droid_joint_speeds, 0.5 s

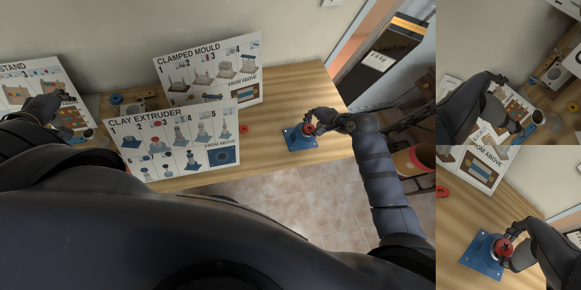R joints 15 31 -25 92 39 -57 -8, 538 -222 108, 0 0 -100, 88 48 0, 37, tips 15 20 124, 24 71 126, 6 72 125, -10 43 56, -22 42 51. L joints -33 9 63 129 45 -63 -25, 248 561 248, 15 29 -95, -92 -30 -24, 96, tips 15 12 123, 24 -105 124, 6 -106 125, -10 -40 66, -21 -39 60. Torso joints 892. Base. Head 18 68. Camera 104 18 758, 36 12 -93, 31 -95 0

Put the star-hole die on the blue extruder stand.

[0.00, -0.02, -0.02, -0.07, 0.00, 0.06, -0.03, 0.77, 0.000, 0.000, 0.000, 0.000, 0.000, 0.000, 0.000, 0.000, 0.000, 0.000, 0.000, 0.000, 0.000, 0.000, 0.000, 0.00, 0.00, 0.00, 0.00, 0.00, 0.00, 0.00, 0.00, 0.000, 0.000, 0.000, 0.000, 0.000, 0.000, 0.000, 0.000, 0.000, 0.000, 0.000, 0.000, 0.000, 0.000, 0.000, 0.000, 0.000, 0.000, 0.000, 0.00, 0.00]
